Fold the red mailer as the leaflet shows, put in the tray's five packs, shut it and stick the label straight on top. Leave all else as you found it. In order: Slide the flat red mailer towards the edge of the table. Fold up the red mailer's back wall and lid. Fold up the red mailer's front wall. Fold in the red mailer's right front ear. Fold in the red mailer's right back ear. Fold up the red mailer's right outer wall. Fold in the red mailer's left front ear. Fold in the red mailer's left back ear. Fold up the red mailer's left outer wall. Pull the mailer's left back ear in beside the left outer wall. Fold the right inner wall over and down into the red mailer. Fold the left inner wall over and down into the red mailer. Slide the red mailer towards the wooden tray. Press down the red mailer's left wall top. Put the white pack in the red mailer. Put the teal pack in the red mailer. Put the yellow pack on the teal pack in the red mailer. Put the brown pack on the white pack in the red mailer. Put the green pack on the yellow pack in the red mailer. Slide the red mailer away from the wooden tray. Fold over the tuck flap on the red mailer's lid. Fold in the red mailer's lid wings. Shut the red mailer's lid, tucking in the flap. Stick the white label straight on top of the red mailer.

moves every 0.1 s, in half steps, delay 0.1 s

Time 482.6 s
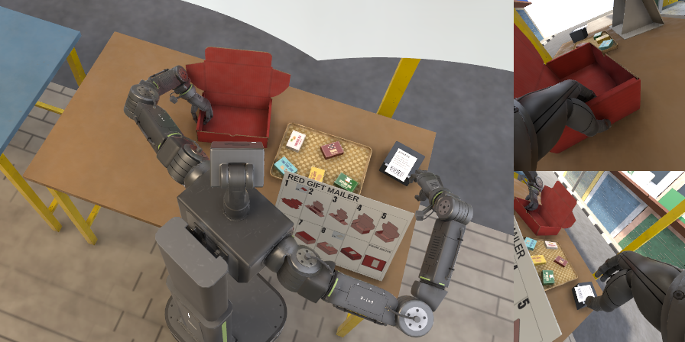C563 R633847418496597525483475595037t512514604i518564606m503564605r489563602l477566592e612836322 L467926524496593464401500512016t513476604i517447605m503447605r490446602l477445592e426845488

L500522496
L498524496
L496524496
hold
L496520496
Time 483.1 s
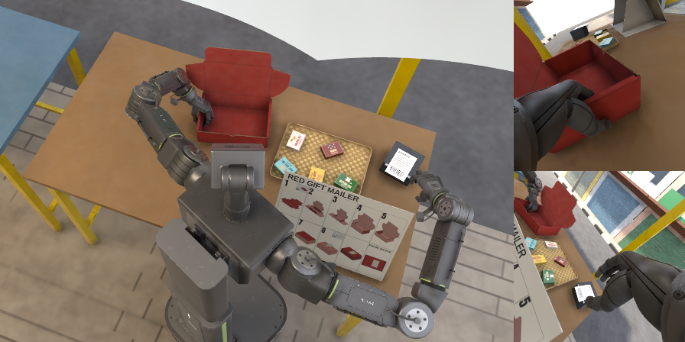C563 R634847417496597525483475595037t512514604i518564606m503564605r489563602l477566592e612836323 L467928524496594465401500511016t513476604i517447605m503447605r490446602l476445592e427845489

hold
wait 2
L496522494
L496524494
hold
L494524494
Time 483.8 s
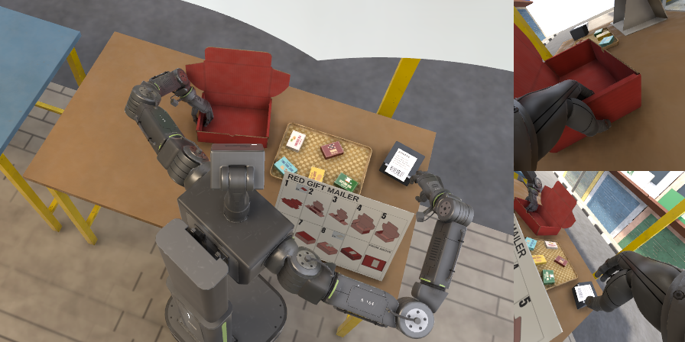C563 R634847417496597525483475595037t512514604i518564606m503564605r489563602l477566592e612836323 L467929524496594467401500510016t513476604i517447605m503447605r490446602l476445592e426845489

hold
hold
L496524494
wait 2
L496510496t500504500i500495500m500495500r500495500l501495500
L496498498t500502500i500497500m500497500r500497500l501497500
L496488502t500505500i500495500m500495500r500495500l501495500
L498482504
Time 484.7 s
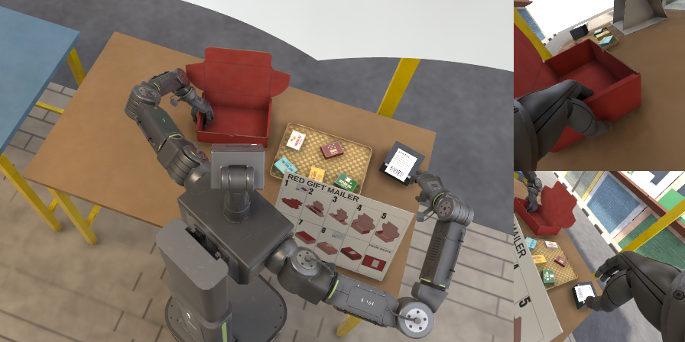C563 R634847418496597525483475595037t512514604i518564606m503564605r489563602l477566592e612836323 L467928525496594467401500511022t513478604i517443605m503443605r490443602l476442592e426845489

L498482504
hold
hold
hold
hold
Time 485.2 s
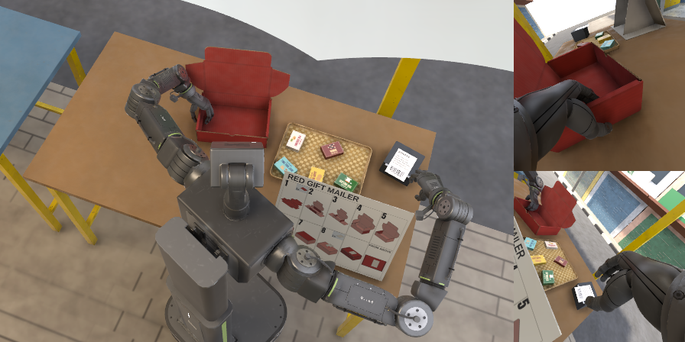C563 R633847418496597525483475595037t512514604i518564606m503564605r489563602l477566592e612836323 L467926525496593463401500511028t513481604i517441605m503441605r490440602l477439592e426844489

hold
hold
L500468506516500498500
L500440512530498496500
L500422514542494494500
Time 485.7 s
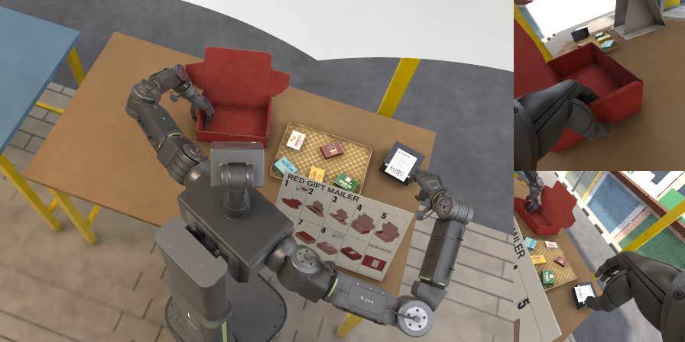C563 R633847418496597525483475595037t512514604i518564606m503564605r489563602l477566592e612836322 L467925526496593464401500511028t513481604i517441605m503441605r490440602l477439592e426844489

L500424508542490492500
L500432504542486492500
L504440502538484492500t500502500i500498500m500498500r500498500l500498500
L520460498520480494500
L540480492500478498500t500502500i500498500m500497500r500498500l500497500
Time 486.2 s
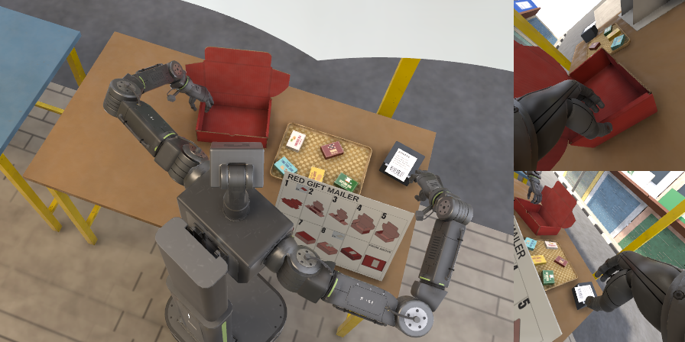C563 R633847418496597525483475595037t512514604i518564606m503564605r489563602l477566592e612836323 L467910529501600494400501503029t513482604i517440605m503440605r490439602l477438592e413827481

L556494488484476500500t500502500i500498500r500498500l500497500
L564500486480476502500t500502500i500497500m501498500r500498500
L564500486480476502500t500503500i500497500m501497500r500497500l500497500
L564500484480476504500
L562498484482476504500t500504500i500497500m500497500r500497500l500497500
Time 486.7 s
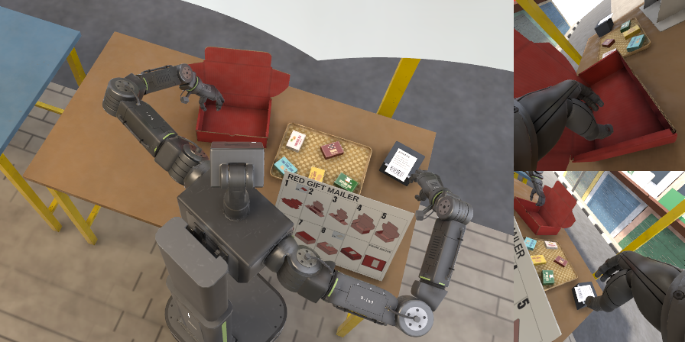C563 R633847418496597525483475595037t512514604i518564606m503564605r489563602l477566592e612836323 L478908527502599488401501486036t513485604i517436606m504436605r490436602l477434592e414828482

L564498484482476506500
L564498484484476506500t500504500i500496500m500497500r500496500l500497500
L564498486486476506500t500502500i500498500r500498500
L562500484488476506500t500504500i500496500m500496500r500496500l500496500
L566500482488476506500t500502500i500498500m500498500r500498500l500498500
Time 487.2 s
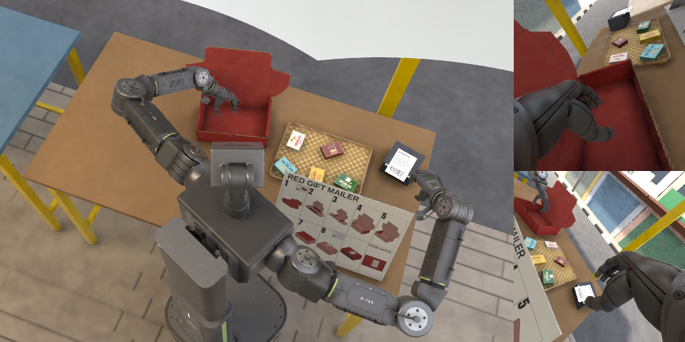C563 R633847418496597525483475595037t512514604i518564606m503564605r489563602l477566592e612836323 L492907524501597475405493469045t513490604i517432606m504432605r490431602l477430592e418833485

L582500478490470508500t500506500i500494500m500494500r500494500l500495499
L604498475490462512500t500502500i500498500m500498500r500498500l500498500
L620498471496456512500t500507500i500494500m500493500r500493500l500495499
L624498469502454512500t500503500i500498500m500497500r500498500l501499500e574540534
L606498473508460510500t500507500i500494500m500494500r500494500l500495498
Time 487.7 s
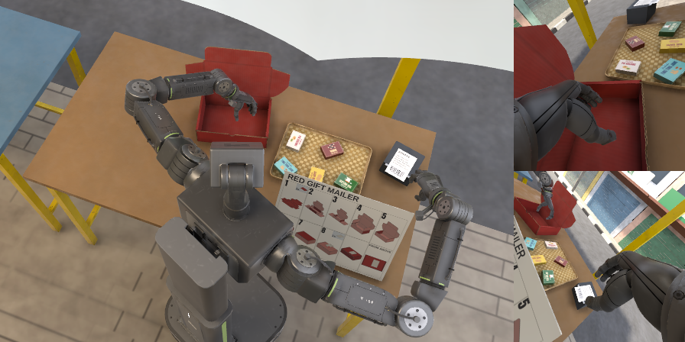C563 R633847418496597525483475595037t512514604i518564606m503564605r489563602l477566592e612836322 L511908519501595467416483449056t512495604i517426606m504426605r490426602l476424591e427840490

L586498477510468506500t500503500i500497500m500498500r500498500l500498499
L568498480510474504500t500505500i500494500m500495500r500494500l500495498
L562498480512476504500i500497500r500497500l500497499
L562498482514476502500t500504500i500496500m500495500r500495500l500495498
L562498482514476502500
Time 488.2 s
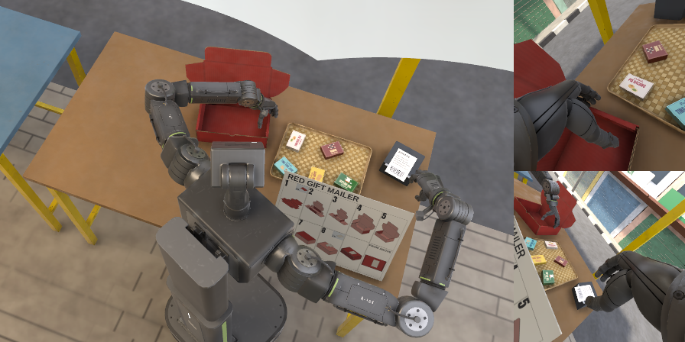C563 R633847418496597525483475595037t512514604i518564606m503564605r489563602l477566592e612836322 L530908515503596474432482429071t512503605i518418606m504419605r490418603l477419589e440847495

L562498482516476502500t500504500i500497500m500496500r500496500l500497498
L562498480516476502500
L562498480518476500500t500503499i500497499m500497500r500497499l500497498
L562498480518476500500m500497500r500497499l499496498
L562498480518476498500t500503499i500497499m500497500r500497500l499495497e578528498
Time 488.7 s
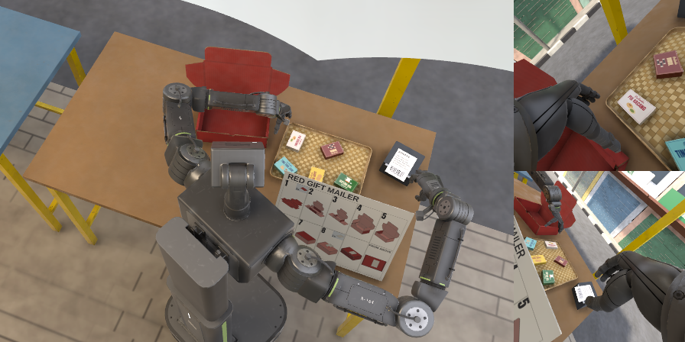C563 R633847418496597525483475595037t512514604i518564606m503564605r489563602l477566592e612836322 L544908511505599485446490416081t512508604i518414605m504414605r490413602l477417588e453853497

L558500482518478498500e576522496
L540500486514484498500r500499500
Lm500499500
L504498496
hold
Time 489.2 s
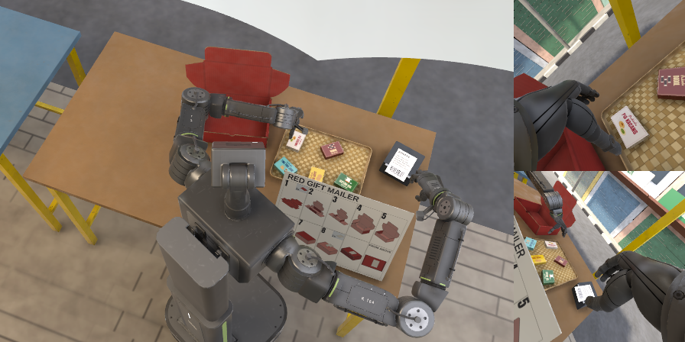C563 R634847418496597525483475595037t512514604i518564606m503564605r489563602l477566592e612835322 L555908509507600497459500409081t512510603i518411604m504411605r490410602l477415587e466858496

hold
hold
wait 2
L496500500
hold
hold
